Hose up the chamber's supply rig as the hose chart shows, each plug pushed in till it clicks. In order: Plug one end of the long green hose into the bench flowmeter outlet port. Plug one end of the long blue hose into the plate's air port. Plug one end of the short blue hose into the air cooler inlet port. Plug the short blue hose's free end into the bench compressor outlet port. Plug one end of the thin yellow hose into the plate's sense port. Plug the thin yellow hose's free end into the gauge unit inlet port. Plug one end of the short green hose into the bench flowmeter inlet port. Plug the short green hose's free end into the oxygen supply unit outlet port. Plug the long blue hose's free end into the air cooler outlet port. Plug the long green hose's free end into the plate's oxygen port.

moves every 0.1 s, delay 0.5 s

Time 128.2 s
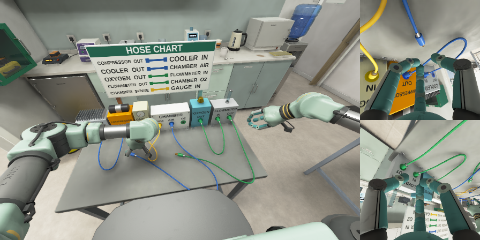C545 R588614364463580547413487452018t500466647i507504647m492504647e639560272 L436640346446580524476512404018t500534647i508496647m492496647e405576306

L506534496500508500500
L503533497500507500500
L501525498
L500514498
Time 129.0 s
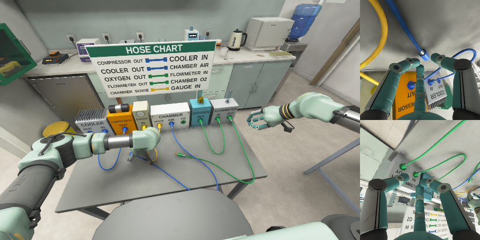C545 R587614364463580547413487452018t500466647i507504647m492504647e638560272 L438651345448580528468512406018t500534647i508496647m492496647e406586303

Lt500495500i496502500m504502500
hold
Lt500495500i496502499
Lt500495500
Lt500495500
Lt500495498i490505494m510504494
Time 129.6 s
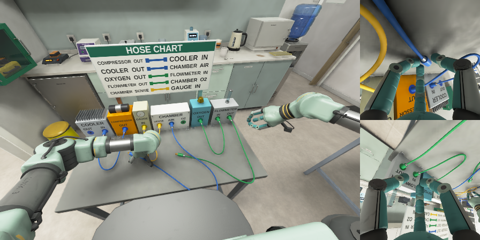C545 R587614364463580547413487452018t500466647i507504647m492504647e638560272 L438654345448580529466512407018t500534647i508496647m492496647e406589301

Lt500484492i476513482m524513482
Lt500473485i465520467m535519467
Lt500471484i463521462m537520463
hold
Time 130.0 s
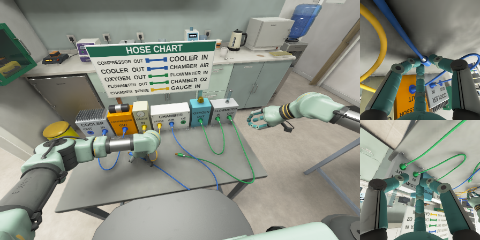C545 R587614364463580547413487452018t500466647i507504647m492504647e639560272 L438654345448580529466512407012t500528647i507497648m493497648e406589301

hold
L498488499500502500500
L495477499500505500500
L486463498500511499500
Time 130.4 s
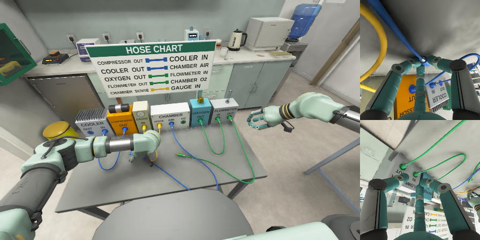C545 R587614364463580547413487452018t500466647i507504647m492504647e639560272 L438654345448580529466512407007t500524645i505498647m495499647e406589301

L476456497500517499500
L463456497500522499500
L453461497500525499500
L445471497500525500500
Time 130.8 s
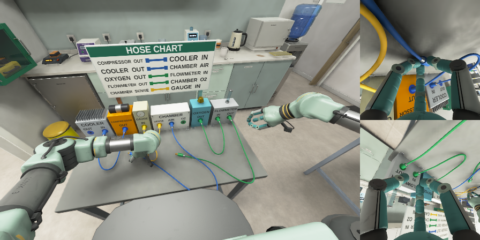C545 R587614364463580547413487452018t500466647i507504647m492504647e639560272 L438654345448580529466512407006t500523645i505497647m495499647e406589301

L441478498500526500500
L439486499500526500500
L438491500500526500500
L437496501500526500500
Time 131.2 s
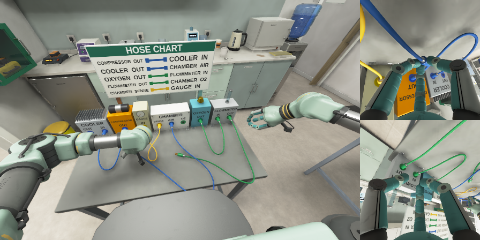C545 R587614364462580547413487452018t500466647i507504647m492504647e638560272 L433642345454581536452512413006t500523645i505497647m495499647e395582298

L437501502499526500500
L437507504499527500500
L439511507499527499500
L443518512500527499500
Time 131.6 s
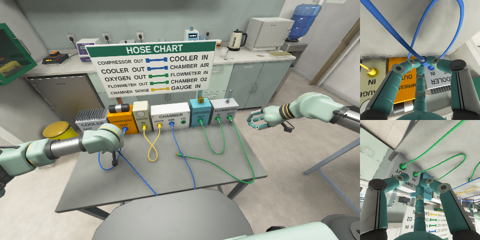C545 R588614364463580547413487452018t500466647i507504647m492504647e639560272 L416634345466581547430512429006t500523644i505497647m495499647e376578281

L449521518500525499500
L462523521501521500500
L474521521501515500500
L488514515501509500500
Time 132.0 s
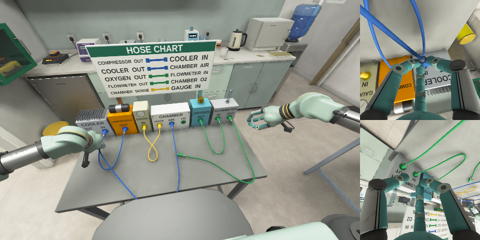C544 R588614365463580547413487452018t500466647i507504647m492504647e639560272 L396634346481582554414512451006t500523644i505497647m495499647e363573262

hold
hold
hold
hold
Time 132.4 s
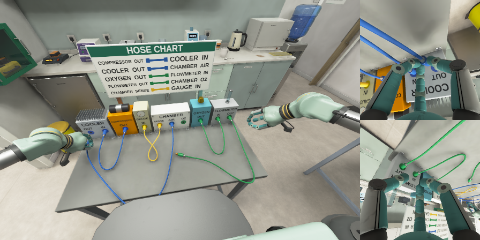C544 R588614365463580547413487452018t500466647i507504647m492504647e639560273 L381640350495583556404512474006t500523644i505497647m495499647e360571254

hold
hold
hold
R500499499 L501499499
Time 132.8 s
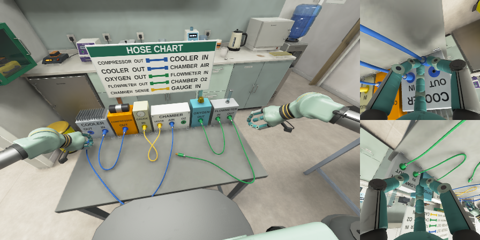C545 R588614364463580547413487452018t500466647i507504647m492504647e639560272 L377645355501582557402513484006t500523644i505497647m495499647e361573256

L501499499
hold
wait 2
L497493503503504501500
L494488508506507501500
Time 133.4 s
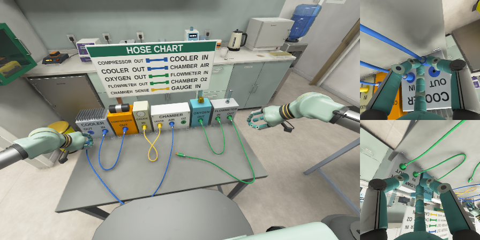C545 R588614365463580547413487452018t500466647i507504647m492504647e639560272 L377645355501582557402513484006t500523644i505497647m495499647e361573256

L492487514507508501500
L493491517505506501500
L495495518503504500500
L497497517
L498498515
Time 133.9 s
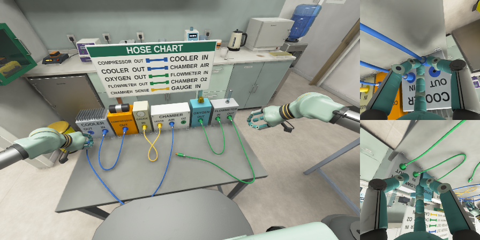C545 R588614365463580547413487452018t500466647i507504647m492504647e639560272 L377645355501582557402512484006t500523644i505497647m495499647e361573256

L499498514
L499498515t500474486
L499498516i463521462
hold
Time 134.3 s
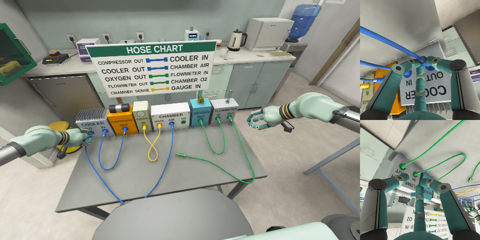C544 R588614365463580547413487452018t500466647i507504647m492504647e639560272 L375642361505579562401512493006t500523644i505497647m495499647e361573258

hold
hold
L500498509
hold
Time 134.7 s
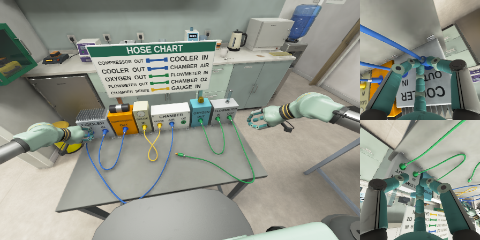C544 R588614365463580547413487452018t500466647i507504647m492504647e639560273 L374642364506579561401512493006t500523644i505497647m496498647e363574262

hold
L501498502
L502498496
L502498495
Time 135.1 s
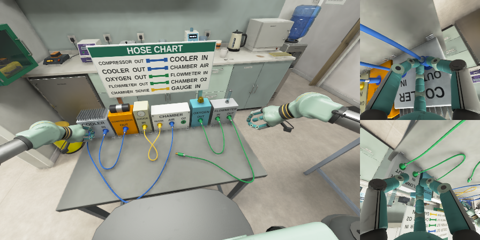C544 R588614366463580547413487452018t500466647i507504647m492504647e638560274 L374642367505579561401512493006t500522644i506497647m497498646e363574265

hold
L503498497501500500500
hold
hold
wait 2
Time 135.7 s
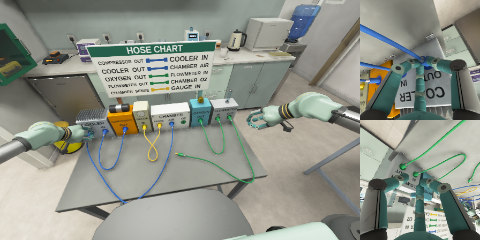C544 R588614365463580547413487452018t500466647i507504647m492504647e639560273 L374642365505579562401512493006t500522644i506497647m496498647e363574262

Lt500509500i494503496m504501497
Lt500517500i502499500m497498500
Lt500516499i501499499
Lt500512500m499497500
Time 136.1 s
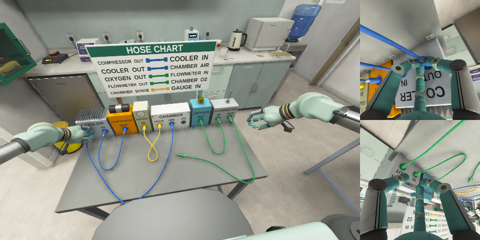C545 R588614364463580547413487452018t500466647i507504647m492504647e639560272 L374642364505578562401512493006t500523644i505497647m496498647e363574261

Lt500500502
Lt500495503
Lt500494502
hold
hold
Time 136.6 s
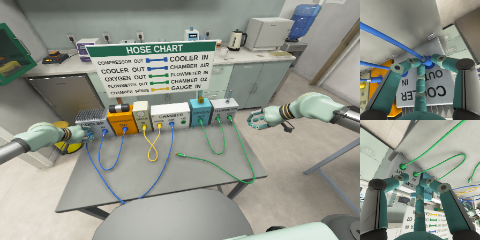C545 R588614364463580547413487452018t500466647i507504647m492504647e639560272 L375641364505578562401512493016t500534644i507497647m493498647e363574261

hold
R489501495500497500500 L500490494
R476504492500494500500 L501481488500501500500
R457509486500489500500 L501467475500504500500
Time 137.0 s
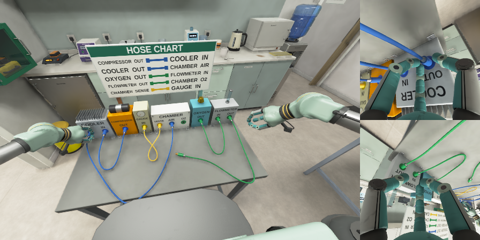C545 R588614365463580547413487452018t500466647i507504647m492504647e639560272 L375642364505578562401512493018t500535646i507496647m493496647e363574261

R445512483500485500500 L502459463499508500500
R435513479500482500500 L501457450498511500500
R431514478500481500500 L500459443498514500500
R429514478500481500500e483521531 L499462439498514500500
R429514479500481500500 L498464441498514500500
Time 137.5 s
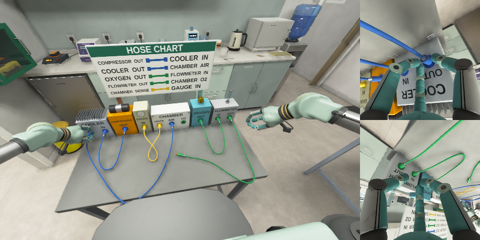C545 R585615364461580546414487450018t500466647i507504647m492504647e639560273 L375640363505578562401512493018t500534646i507496647m493496647e362573259

R430513479500480500500 L498467452498512500500
R430513479500480500500 L497471465498510500500
R430514479500481500500 L499481480
R430515480500481500500 L499489490
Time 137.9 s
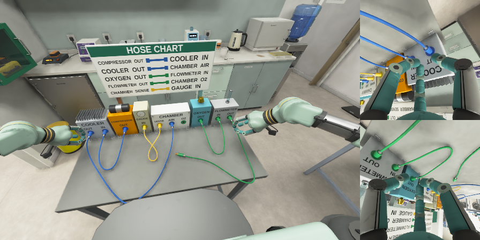C544 R567619358454580539424488436018t500466647i507504647m492504647e636565279 L375627350511579560401512502018t500534646i507496647m493496647e357565247

R430516480500481500500
R431517480500481501500
R432520480500481501500
R436523480500481501500
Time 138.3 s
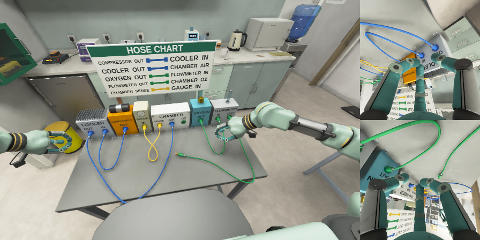C544 R544624351447580528440488421018t500466647i507504647m492504647e629573290 L375617334519580557402512516018t500534646i507496647m493496647e354558232

R448526484500483500500
R464526488500487500500
R481519493500492500500
hold
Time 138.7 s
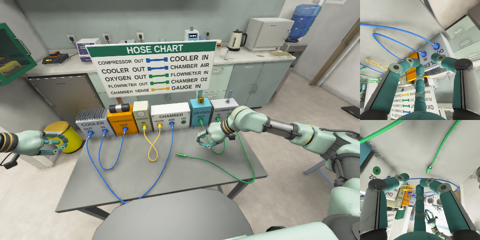C544 R521629345443580516457488410018t500466647i507504647m492504647e618582302 L375614332520581556402512518018t500534646i507496647m493496647e354557229

R499503498
hold
hold
hold
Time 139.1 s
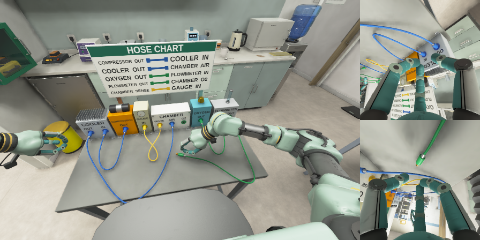C544 R503637339440580505475487404018t500466647i507504647m492504647e604590310 L375614331520581556402512518018t500534646i507496647m493496647e354557229

hold
hold
R502498500 L502498500
R503498500
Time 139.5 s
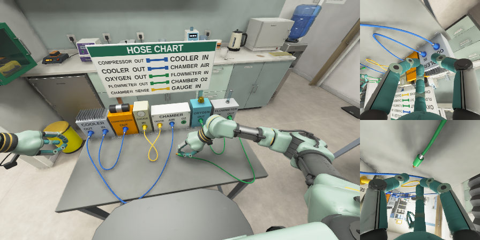C544 R501640338440580503479487403018t500466647i507504647m492504647e602592310 L375614331520581556402512518018t500534646i507496647m493496647e354557229

hold
hold
R501499499
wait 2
R503507498
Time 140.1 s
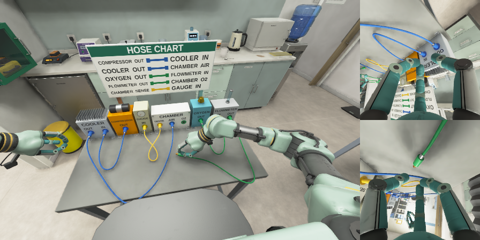C544 R501640339440580503479487403018t500466647i507504647m492504647e602592310 L375614332520581556402512518018t500534646i507496647m493496647e354557229

R505516498
R505528498500501500500
R505535498
R503533499
R502525498501501500500
R501514499
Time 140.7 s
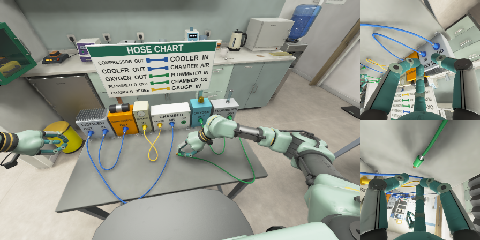C544 R502641339440580503479487403018t500466647i507504647m492504647e602592310 L375614332520581556402512518018t500534646i507496647m493496647e354557229

hold
hold
hold
Rt500504500i496498500m504498500
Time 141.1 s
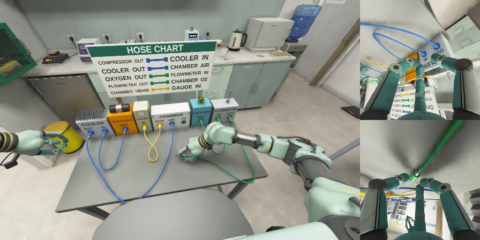C544 R503651338440580503478487403018t500466647i507504647m492504647e602597307 L375614332520581556402512518018t500534646i507496647m493496647e354557229

Rt500505500
Rt500505500
Rt500505500
Rt500502500
Rt500511496i483491489m518491489
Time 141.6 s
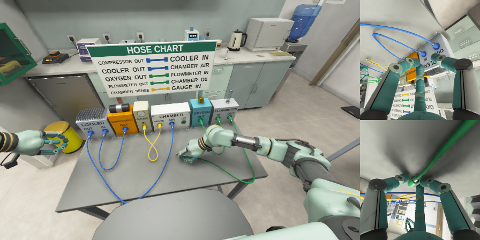C544 R503654339440580504477488403017t500467646i507504647m492504647e602599306 L375614332520581556402512518018t500534646i507496647m493496647e354557229

Rt500522489i470483474m530484474
Rt500526487i466481468m534482468
Rt500520490i471485475m529485475
hold
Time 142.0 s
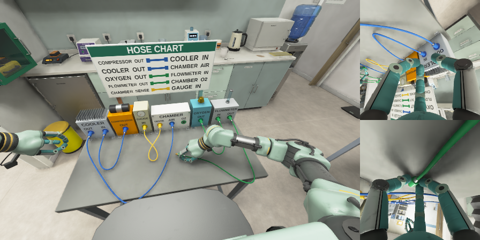C544 R503654338440580504477488403012t500472647i506503648m493503648e602599306 L375614332520581556402512518018t500534646i507496647m493496647e354557229

Rt500519492
hold
hold
R501490500500502500500
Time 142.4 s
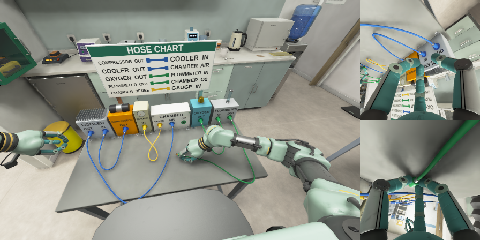C544 R503654338440580504477488403008t500474645i505502647m495501647e602599306 L375614332520581556402512518018t500534646i507496647m493496647e354557229

R501482502500505500500
R501475505500511500500
R501474508500517500500
R501475512500522500500
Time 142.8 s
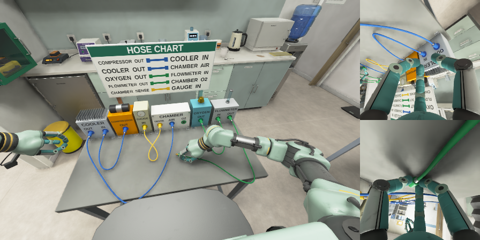C544 R503654338440580504477488403008t500475645i505502647m495501647e602599306 L375614332520581556402512518018t500534646i507496647m493496647e354557229

R501478516500524500500
R502482519500525499500
R502485522500525499500
R502489524500525499500
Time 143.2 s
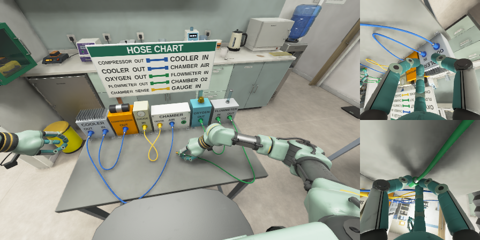C544 R503650339441580507473488405008t500474645i505502647m495501647e602597307 L375614332520581556402512518018t500534646i507496647m493496647e354557229

R502491526500525500500
R502494526500525500500
R503496527500526500500
R503498527500526500500
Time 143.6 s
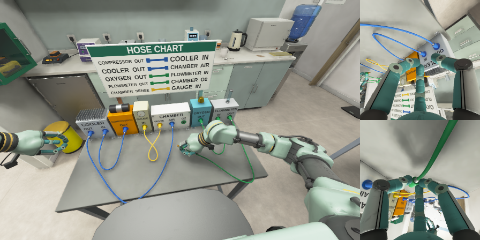C544 R503643344444581521450488414008t500474645i505502647m495501647e602596308 L375614332520581556402512518018t500534646i507496647m493496647e354557229

R503500527500526499500
R502502527500525499500
R502503527500525499500
R501505527500525500500
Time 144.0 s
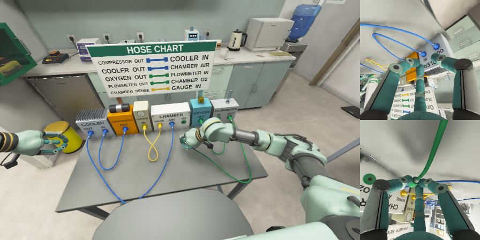C544 R503640353453581534429488431008t500474645i505502647m495501647e599597310 L375614332520581556402512518018t500534646i507496647m493496647e354557229

R501506526500524500500
R500508524499520500500
R500508520500514500500t500520491
R500505514500508500500
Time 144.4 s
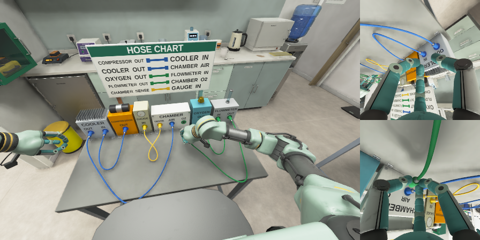C544 R504641362464582546412488454008t500474645i505502647m495501647e592598313 L375614332520581556402512518018t500534646i507496647m493496647e354557229

hold
hold
hold
R501499499
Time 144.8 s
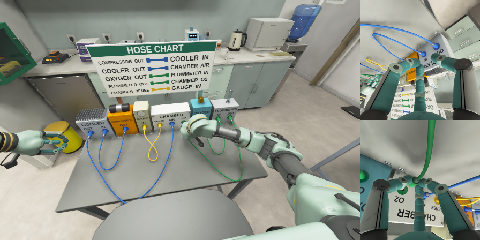C545 R505643371478582553403488478008t500474645i505502647m495501647e584601315 L375614332520581556402512518018t500534646i507496647m493496647e354557229

hold
R500496502
R500490507501500500500
R499487513502500501500
